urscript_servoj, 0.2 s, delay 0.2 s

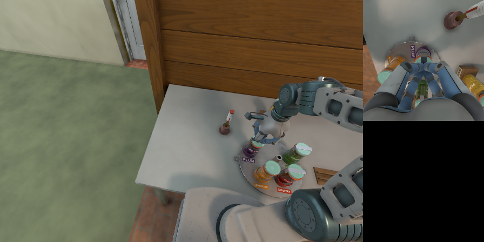R joints 65 -80 4 127 0 49 57, 415 -70 147, 1 0 -100, 75 -66 0, 2, tips 0 -10 159, 11 0 159, 0 11 159, -12 0 159. Torso joints 597. Base. Camera 9 180 758, 56 13 -82, 23 -97 0
servoj([1.1275, -1.3989, 0.0667, 2.2154, -0.0027, 0.8529, 0.9975])
rq_move(252)
set_thumb([0.000, -0.010, 0.159])
set_index([0.011, 0.000, 0.159])
set_middle([0.000, 0.011, 0.159])
set_ring([-0.012, 0.000, 0.159])
set_torso([0.597])
set_base([0.000, 0.000, 0.0000])

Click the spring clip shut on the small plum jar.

servoj([1.1232, -1.3906, 0.1061, 2.2312, -0.0022, 0.8042, 0.9933])
rq_move(255)
set_thumb([0.000, 0.004, 0.151])
set_index([-0.009, 0.000, 0.148])
set_middle([0.000, -0.008, 0.148])
set_ring([0.007, 0.000, 0.148])
set_torso([0.596])
set_base([0.000, 0.000, 0.0003])
